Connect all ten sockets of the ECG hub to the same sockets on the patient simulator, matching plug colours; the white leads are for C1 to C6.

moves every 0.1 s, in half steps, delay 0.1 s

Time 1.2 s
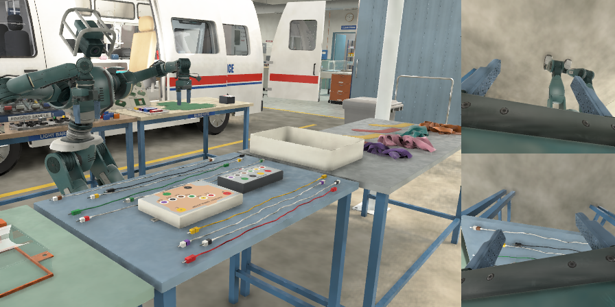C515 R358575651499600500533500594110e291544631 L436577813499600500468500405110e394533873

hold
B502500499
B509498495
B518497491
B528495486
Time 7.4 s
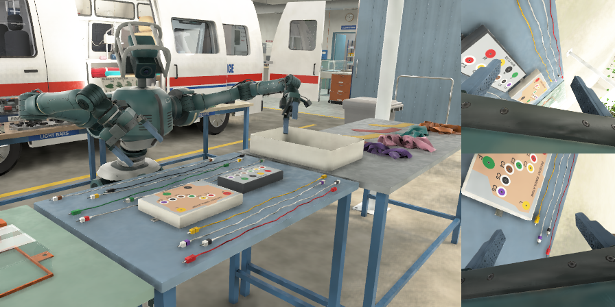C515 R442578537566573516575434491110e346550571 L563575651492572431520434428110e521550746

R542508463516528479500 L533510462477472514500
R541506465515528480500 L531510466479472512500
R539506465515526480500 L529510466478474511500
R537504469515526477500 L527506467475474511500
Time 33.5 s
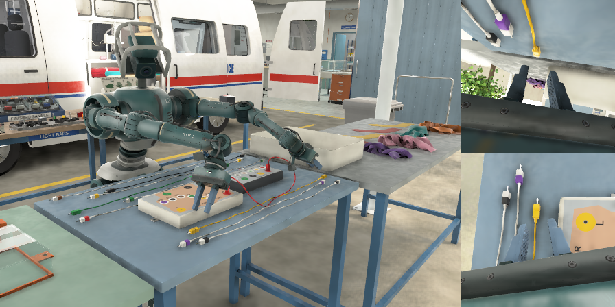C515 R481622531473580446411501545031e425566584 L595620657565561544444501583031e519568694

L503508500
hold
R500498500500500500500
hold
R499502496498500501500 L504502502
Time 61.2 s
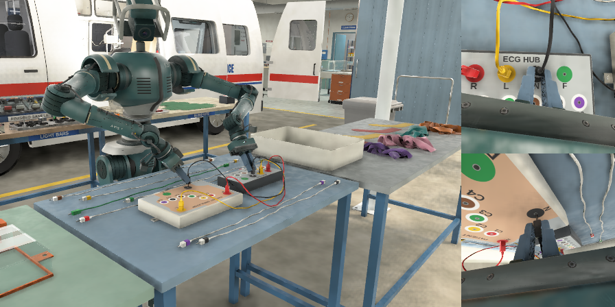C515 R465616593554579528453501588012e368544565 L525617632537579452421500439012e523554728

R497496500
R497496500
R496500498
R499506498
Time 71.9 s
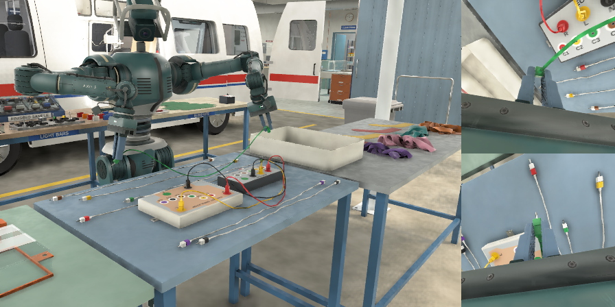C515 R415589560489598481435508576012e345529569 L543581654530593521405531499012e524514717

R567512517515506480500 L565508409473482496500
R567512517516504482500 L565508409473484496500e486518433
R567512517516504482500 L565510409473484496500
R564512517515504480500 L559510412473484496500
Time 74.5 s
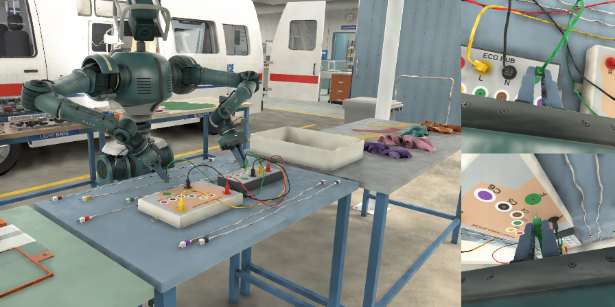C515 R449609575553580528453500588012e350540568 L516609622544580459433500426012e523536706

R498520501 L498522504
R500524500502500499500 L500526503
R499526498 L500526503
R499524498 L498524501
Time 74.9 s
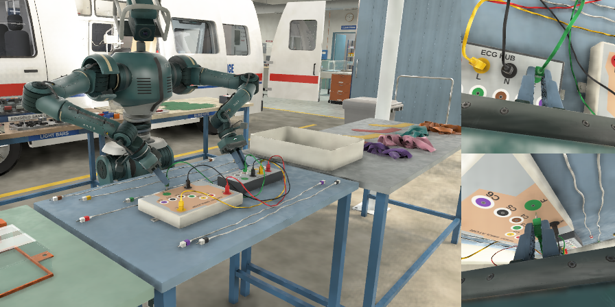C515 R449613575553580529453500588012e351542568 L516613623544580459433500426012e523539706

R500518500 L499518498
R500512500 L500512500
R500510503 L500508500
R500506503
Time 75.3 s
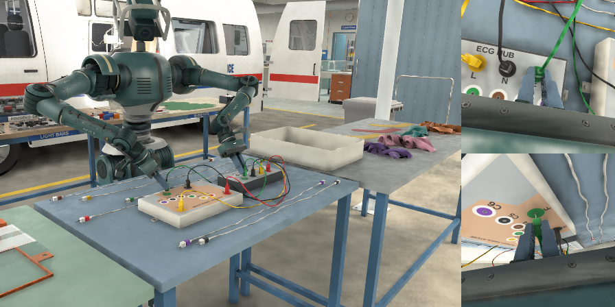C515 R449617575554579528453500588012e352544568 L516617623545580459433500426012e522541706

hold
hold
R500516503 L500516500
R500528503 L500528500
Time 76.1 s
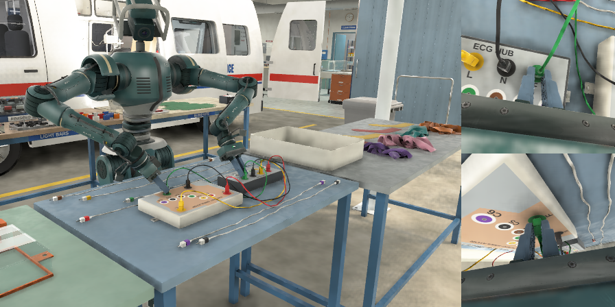C515 R449619575555578528453501588012e352545568 L516619623546578458433500426012e522543705

R500516503 L498514501
R500504503 L498502501
R500500503 L498500501
hold
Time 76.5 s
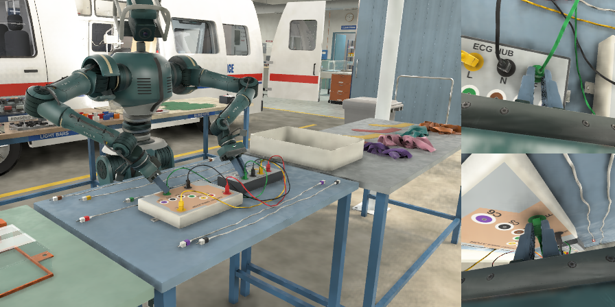C515 R449619575554579529453500588012e352545568 L516619623545579459433500426012e522543705

L498498501
hold
R498500504500500500510 L498498501500500500510
hold
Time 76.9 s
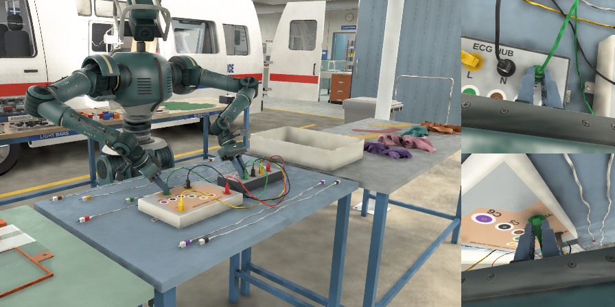C515 R449619575554580528453500588012e352545568 L516619623545580459433500426012e522543705

R500500500
hold
hold
hold
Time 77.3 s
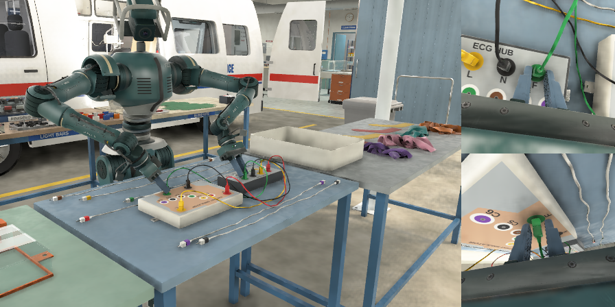C515 R449619575554580528453500588022e352545568 L516619623545579459433500426022e522543705

R499498498
R493492495 L495492504
R486480493 L489480509
R477466488500498503500 L483464517503500500500
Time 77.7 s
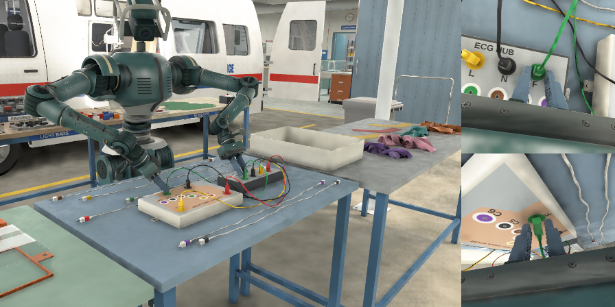C515 R448618574554580528453500588022e351545568 L515618623545580459433500426022e522542706

R470454483497498505500 L480456522506504501500
R471452480492498509500 L484454524513510500500e507456512
R472458479489498515500 L494458524521514500500
R475462479486496517500e494476499 L501462520527518501500
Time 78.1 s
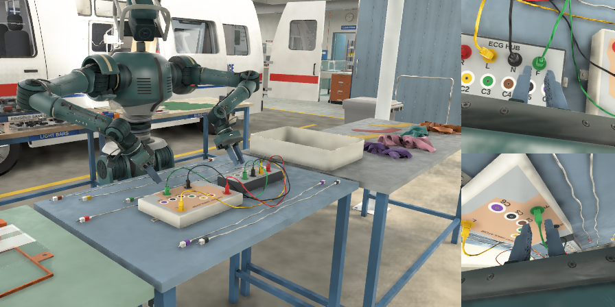C515 R442608571549583526452501588022e346540569 L512608628543582462429505430022e524536708

R478462480484494521500e505476496 L505464519530520501500
R478462480484494521500e509478495 L508462519530522501500
R478464480484496521500e507484496 L510464521530522501500
R476466481482496523500 L508466522531522500500
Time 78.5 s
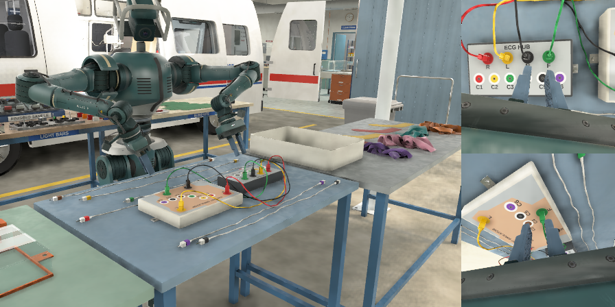C515 R437600566535592517448504585022e345535569 L513600633537589475419518445022e524526709

R476470481482496523500 L505470522531522500500
R473482481484494521500 L502484524530520501500
R471496480484494521500 L500496528530520498500
R468506480483496520500 L499506533530522498500
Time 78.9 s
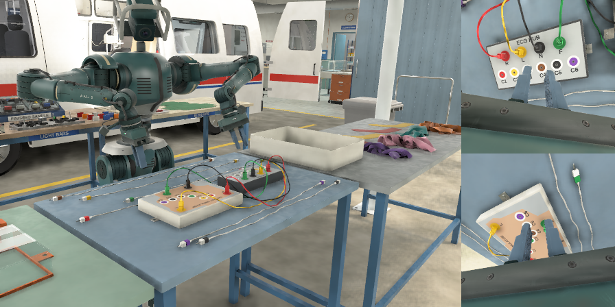C515 R431595562518598505444506583022e347533568 L514595638534593490411529464022e523519709

R465512480483496520503 L497512534530522501505
R465516480482494523500 L497514534530522501500
R465516480482494523500 L498514535531522500500
R465514480484496521500 L498514535530522498500
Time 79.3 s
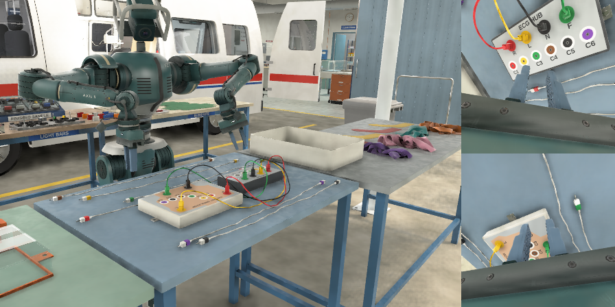C515 R423597558502600492440507580025e348532568 L513597646534594505407535488027e522518707

R465514480484496521500 L495514535528520500500
R465514480482496523500 L495514535530520501500
R465512480482496523500 L497512534531522500500e492496478
R465512480484496521500 L499512533531522500500
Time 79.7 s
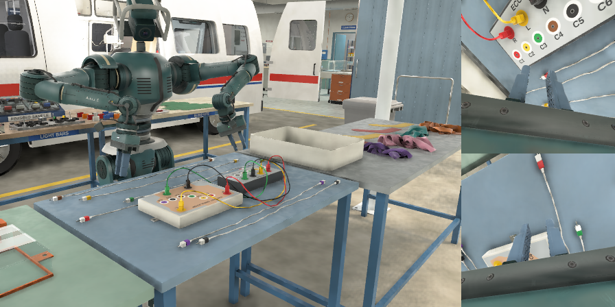C515 R416600553486597480436507577025e350533567 L513601653536591520407535511027e521518704

R465512480483494520500 L499510533528520500500
R466512481483494520500e509500498 L497512534528522500500
R467514483484496521500e510498497 L497514534531522500500
R470518483482496523500 L497520531531522500500
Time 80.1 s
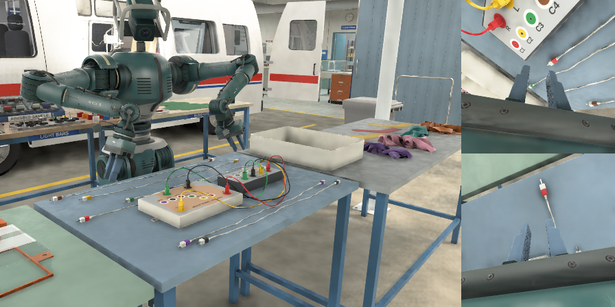C515 R408603549473590467432506573025e351533567 L512603661542585534411530535027e520518700

R473526486482496523500 L496526527528522500500
R478534490484496521500 L495534522528522500500
R481540493483494520500 L495538519531520500500
R481542493483494520500 L494542518531520500500
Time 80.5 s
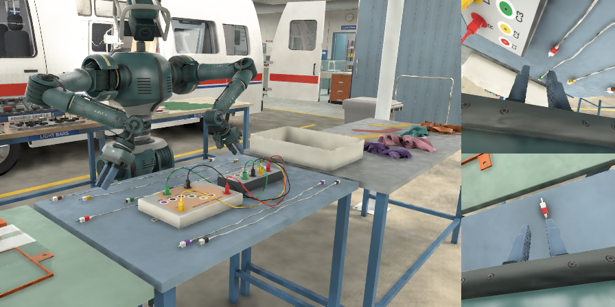C515 R402610546460580455429504571025e355536566 L511610667548575544419520555027e518522694

R481542493484496521500 L493540516528522500500
R483540496484496521500 L493538516527522501500
R486536496484496518500 L496536517526520499500
R489526496487496513500 L496528511520514499500
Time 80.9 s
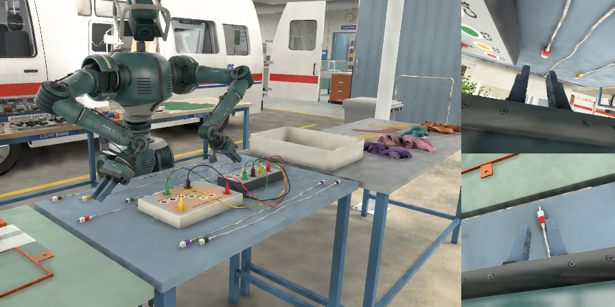C515 R398619545450566444426501568025e363541565 L510618671556565551429506570027e514530686

R493518498494498508500 L495518507513508500500
R496510498498500504500 L498508504506504501500
hold
hold
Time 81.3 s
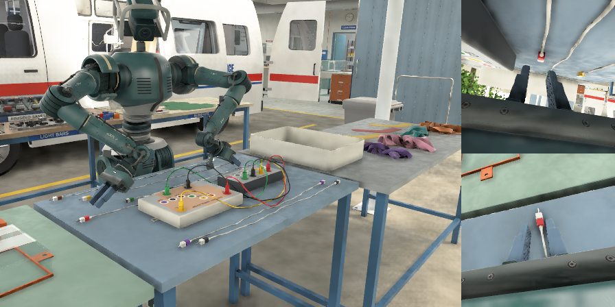C515 R397622544447560441426500567025e367545565 L510622672559560553433500575027e512535682

hold
R495504494 L506506508
R490512488 L513512515500498500500e503500503
R483520483498502501500e500502500 L518520524500496500500e506506510
R480526480 L522524526500496500500e515524527
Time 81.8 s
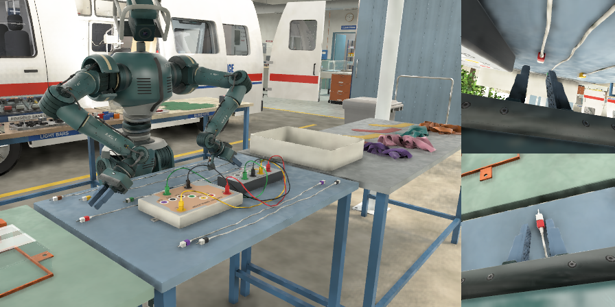C515 R396623543447561441426500567025e366545565 L511623674559560554433500574027e512535683

R483528480 L521530525e516536531
R487530485 L515532518500498500500e510530521
R491524489 L509524511e503522510
R494516492 L508516506e503516510
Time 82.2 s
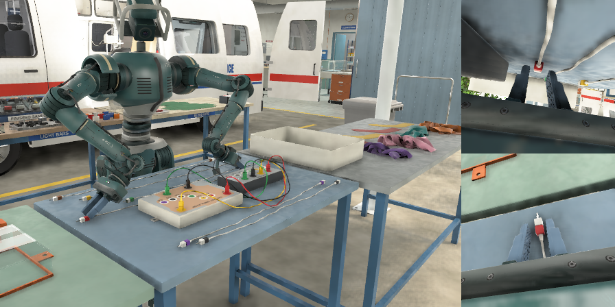C515 R392630539446560441426500567025e367546566 L515629679558560555431500572027e515541688

R497508497 Le503512510
R499504498500502500500
hold
hold
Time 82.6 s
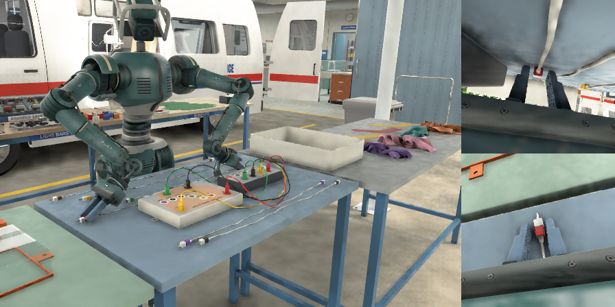C515 R391631538446560441426500568025e367547566 L516631679558560555431501572027e515543690

hold
R499504498500500500475 L501504502500500500473
hold
R499504498
hold
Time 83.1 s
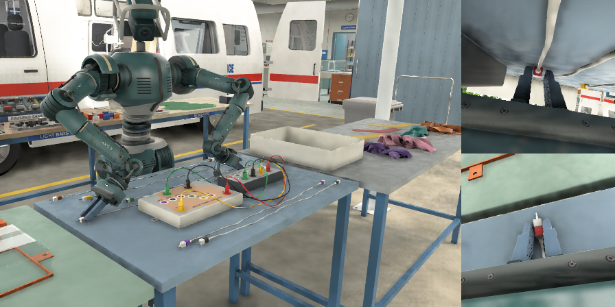C515 R391631538445560441427500568013e367547566 L516631679558560555431501572014e515543690

hold
hold
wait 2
R504492502503500497500 L501492502496498501500
R509476508505500493500 L501476502492494499500
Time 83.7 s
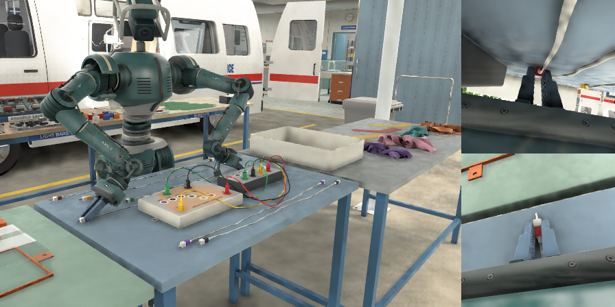C515 R391631538445560441427500568012e367547566 L516631679558560555431501572012e515543690

R514448514508502488500 L503450500486488499500
R520430517510506484500 L504430499480484498500
R529422510513506481500 L512422493475480498500
R537422498515506480500 L520424486473478496500
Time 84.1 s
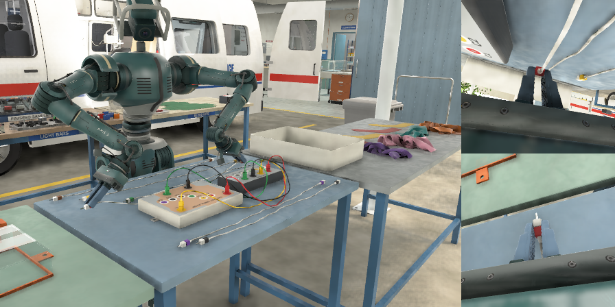C515 R395619541451569447429503570012e361541565 L517619679553567552424510565012e519535696

R544424487515506480500 L528426477472476497500e514442548
R546428480516506479500 L532426473472476497500e510446546
R546428477515506477500 L535426470471476496500e507454546
R549426477515506477500 L535426470471476496500e503458541
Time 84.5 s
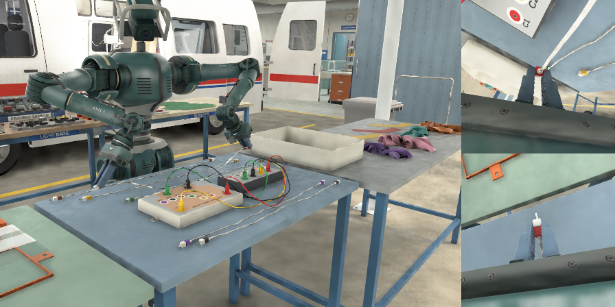C515 R405602538461582458433506574012e356534566 L523602674546577545415524546012e523522707

R549426477516506479500 L535426470471476496500e501462538
R549428477516506479500 L537428469471478496500e500466537
R552436478515506477500 L538438468471478496500
R556446479515506477500 L541448465470476499500
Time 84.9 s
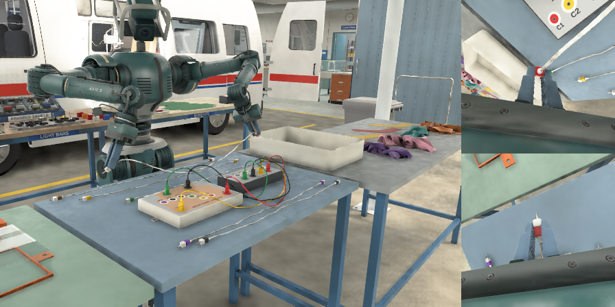C515 R416586533474592469437508578012e357529566 L531586667541585534409534523012e523514716

R561466480513506478500 L545466460472476497500
R569484479513508478500 L551484455471478496500
R571494479515508477500e550496495 L554494452471478496500
R573496481515506477500e551498496 L554498452471476496500
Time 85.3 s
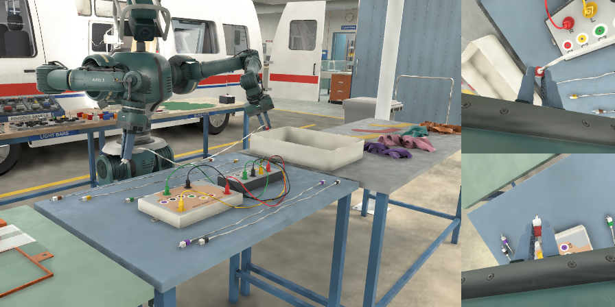C515 R430579528489598481443509582012e364527564 L542579658537590522408538498012e523513719

R573498481515506477500e551500499 L553498451469476494500
R573500481515506477500 L554498449469478494500
R573496481514506476500 L554498452471478496500e500510487
R573498488512506477500 L548500457471478496500e499508490
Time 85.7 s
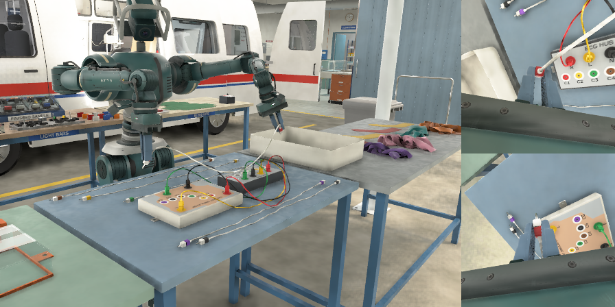C515 R446579524505600493449509585012e376527564 L553579647537593508411538473012e524515716

R570504509512506480500 L528504474471480496500
R565510534513504481500 L508510494473482496500
R560516562511504483500 L486516517476482496500
R558522582510504484500 L466522531477484498500
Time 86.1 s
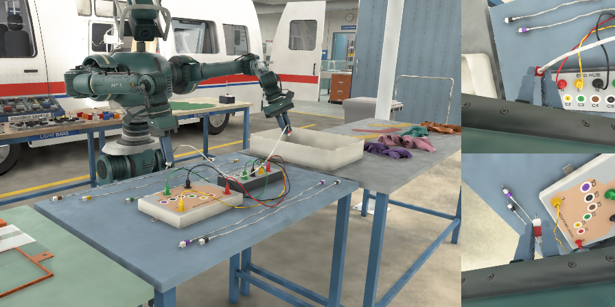C515 R461580528520598502454508588012e386530565 L558580642539592494418532452012e524518717

R556524589510504484500e493514498 L457526539480484498500
R557524590510504484500 L457526542480484498500e500508560
R556524592511504485500 L458526540480484498500
R557524593513504484500 L458524540479484500500
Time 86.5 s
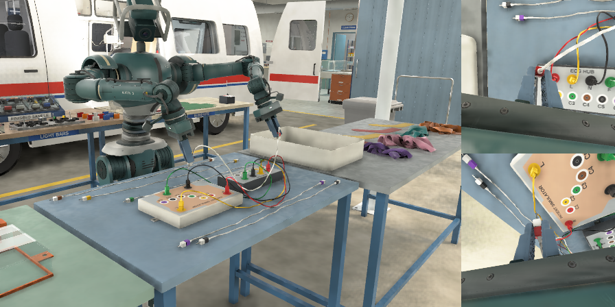C515 R474586547532594508457507590012e385533565 L549586651542590485426524438012e525520731

R554526590511504485500 L458528540480484498500
R551530583510504484500 L460530536480484498500
R539542569511504483500 L466542531477484498500
R524556553511506483500 L474556525477482498500
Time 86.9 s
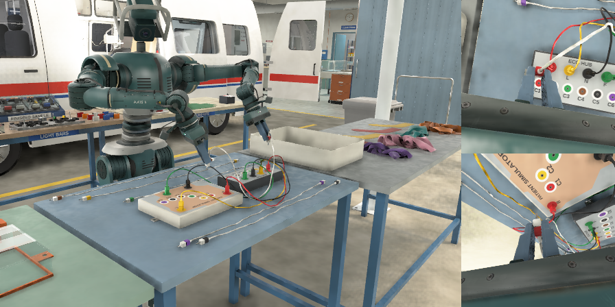C515 R486592566543589515461504592012e387539566 L540592659545586476434514426012e524524743

R508566535511506483500 L480566517477482498500
R497570521511504485500e477538504 L485570510480484498500e499534506
R495556512508502488500 L490556506485488497500
R496536508504502492500 L494536502489492499500
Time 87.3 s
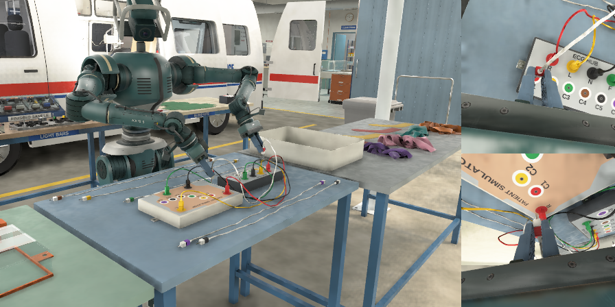C515 R487606573554582520465500594012e384548567 L536606663550581469445502417012e523532748

R498516504502502496500 L497518503
R500504500502500499500
hold
hold
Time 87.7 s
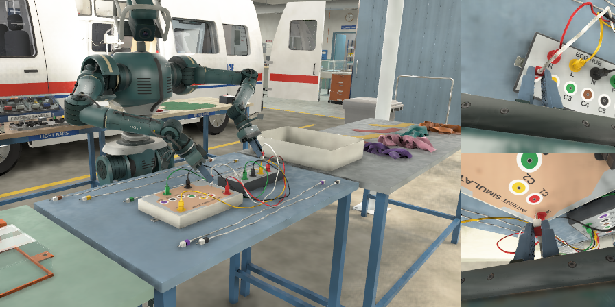C515 R487609574557580521465500594012e383551567 L536610663551580468447499415012e523535748

hold
hold
hold
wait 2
R500506500 L500504500
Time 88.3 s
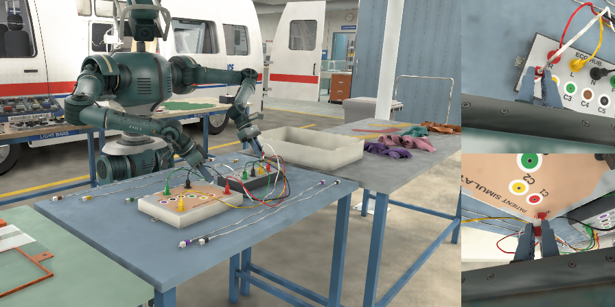C515 R487609574557580521465500594012e383551567 L536609663551580468447500415012e523535748

R498514501 L502512499
R498522501 L502520499
R500526500 L500524500
R500526500 L501524502
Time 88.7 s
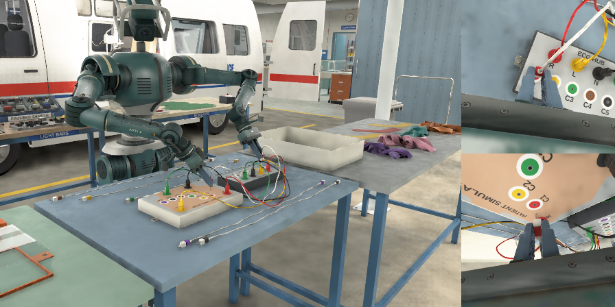C515 R487613574557580521465500594012e383552567 L536613663550580468447500415012e523536747

R500522500 L500522500
R500518500 L500518500
R500512500 L502512499
R500508500
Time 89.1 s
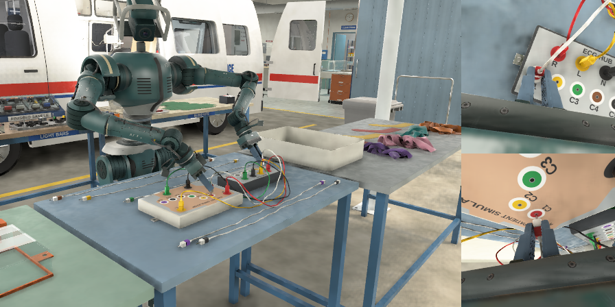C515 R487617574557580521465500594012e383555568 L536617663551580468447500415012e523539746

L500504500500500500500
hold
hold
R500518500 L500518500
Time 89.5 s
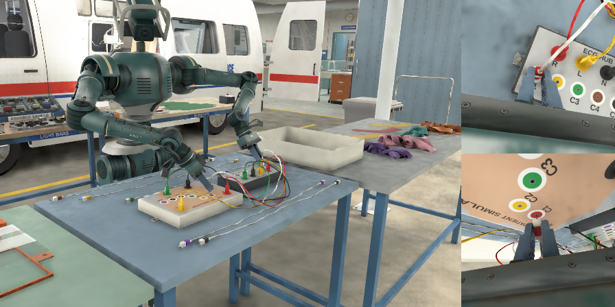C515 R487617574557579521465500594012e383555568 L536617663551580468447500415012e523539746

R500528500 L500530500
R500534500 L499534498e503508487
R500538500 L499538498
L499538498
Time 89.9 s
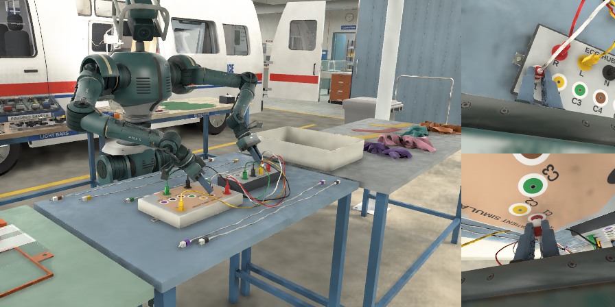C515 R486619574558578521465501594012e384556569 L536619663553578467447500415012e524540745

L499530498
R500514500 L497516500
R500502500 L497504500
R500498500 L497502500
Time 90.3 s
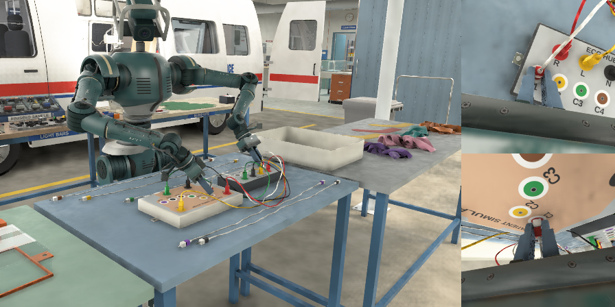C515 R487620574558579521465500594012e384557569 L536619663552579467447500415012e524540744

hold
hold
R500498500500500500510 L497502500501502502510
hold
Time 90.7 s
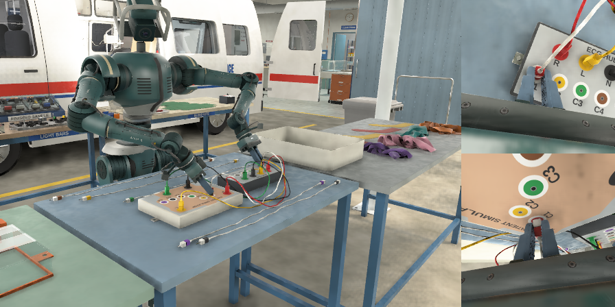C515 R487620574557580521465500594012e384556569 L536620663551580468447500415013e524540745

L500500500500500500500
hold
R496496498 L497494503
R489486496 L491486505
R479472494498500501500e481476490 L483472511
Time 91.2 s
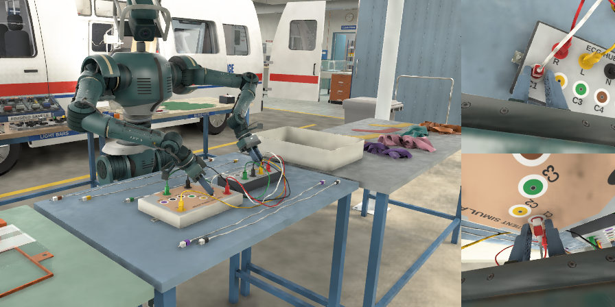C515 R486619574557580521465500594022e383556569 L536619663551580468447500415022e524540745

R470460489498500504500 L477458516503502500500
R463454487496498508500 L477452519510506502500
R461454488493496514500 L483454517518514503500
R464458488489496517500 L490458516524518504500
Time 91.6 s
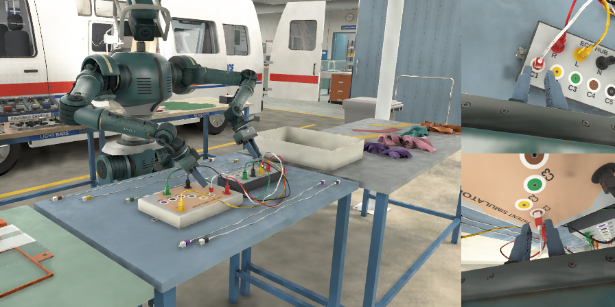C515 R480611572554582520465501594022e378550566 L531611666550581469445502417022e523536749

R467462489487496522500e496480495 L494462515527520504500e502464499
R468462490485494523500e505462493 L496464514529522504500
R467464491485494523500 L499464514532524504500
R465464490486496524500 L498466517531522506500
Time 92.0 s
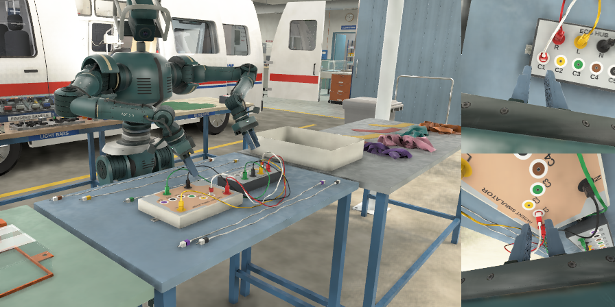C515 R473602570540590513461504592022e377543565 L529602670544587478432516428022e523529750

R462468492486494524500 L496468517529522504500
R456476498485494523500 L493476519531524503500
R446490504485494523500 L488488523531524503500
R435502510486494524500 L483502530529522504500
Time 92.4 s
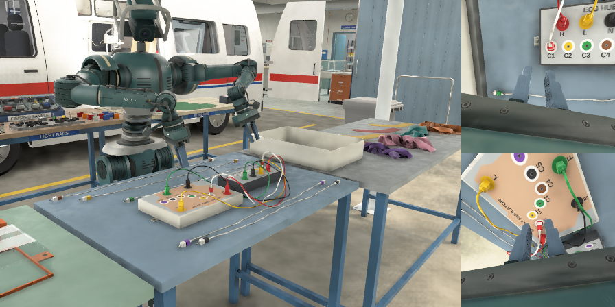C515 R464595568524597504457507590022e377536564 L529595674539592492420529447022e523524749

R428510513486496524500 L480510532529522504500
R425514516485496523503 L476514533529522504503
R425514516485494523500 L476514533529522504500e503492479
R425514516486494524500 L477514535529522504500
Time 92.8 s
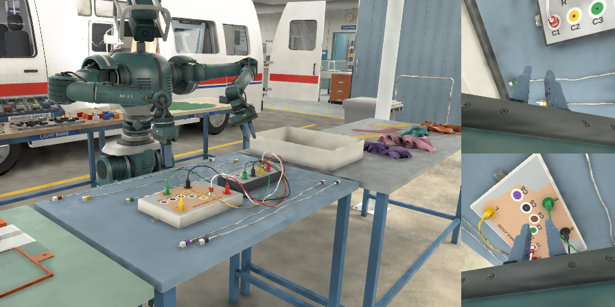C515 R449597571506600494452508587025e372534564 L524597681536593506412536470022e523522746

R425514516486496524500 L479514534531522503500
R425514516486496524500 L479514534532522504500
R425514516486494524500 L477512532531524506500
R425514516485494523500e484494500 L477512532529524504500
